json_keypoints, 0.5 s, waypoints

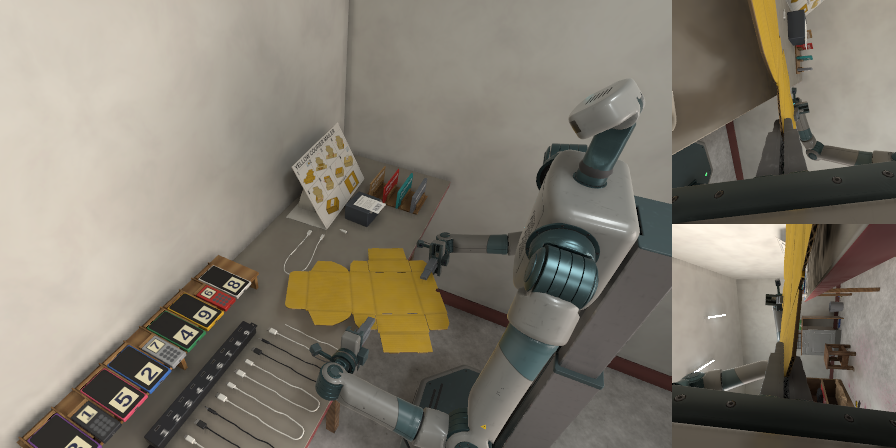R 362 -90 43, 8 99 14, -15 15 -98, 3. L 455 199 84, -4 -97 -24, 6 -24 97, 2. Base. Camera 253 928 1096, 31 -70 -64, -91 -42 2
{"right": {"points": [351.7, -208.7, 26.7, 363.2, -91.9, 54.1, 359.8, -88.6, 31.9]}, "left": {"points": [460.0, 315.4, 112.8, 455.9, 196.3, 94.9, 454.5, 201.5, 73.6]}, "base": [0.0, 0.0, 0.000]}

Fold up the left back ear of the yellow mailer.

{"right": {"points": [367.1, -209.5, 61.1, 384.4, -90.4, 64.8, 375.1, -90.2, 47.1]}, "left": {"points": [497.3, 280.4, 170.9, 489.6, 177.0, 109.5, 491.8, 188.5, 93.3]}, "base": [0.0, -0.1, 0.000]}
